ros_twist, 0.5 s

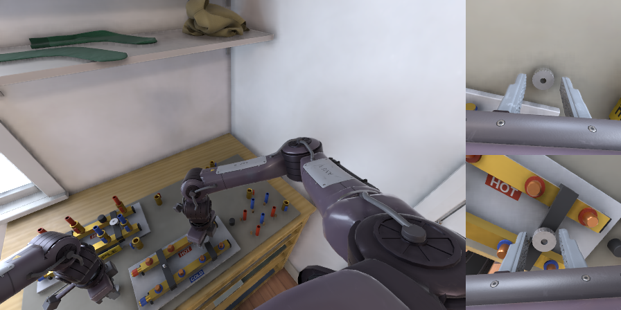R 437 -144 76, 0 0 -100, 55 -83 0, 40. L 482 168 43, 0 0 -100, 99 17 -1, 44. Base. Camera 126 -48 764, 61 -43 -67, -57 -82 0

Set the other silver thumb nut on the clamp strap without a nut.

right_twist: {linear: {x: 0.001, y: 0.000, z: 0.000}, angular: {x: 0.00, y: 0.01, z: 2.18}}
right_gripper: {position: 0.040}
left_twist: {linear: {x: 0.000, y: -0.001, z: -0.027}, angular: {x: 0.01, y: -0.01, z: 0.00}}
left_gripper: {position: 0.007}
cmd_vel: {linear: {x: 0.000, y: 0.000}, angular: {z: 0.000}}
